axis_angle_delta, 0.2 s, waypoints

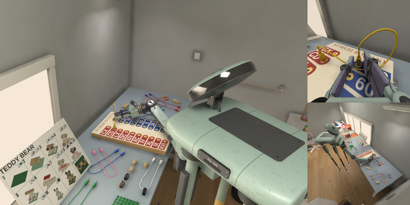R 952 -65 839, 42 86 -29, 90 -43 2, 26. Base. Camera -331 706 1749, 67 -57 -47, -62 -79 7

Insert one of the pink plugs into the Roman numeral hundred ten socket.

position: -0.1 -0.3 0.3; rotation: -0.90 0.37 -0.24 0.1
base: 0.0 0.0 0.0
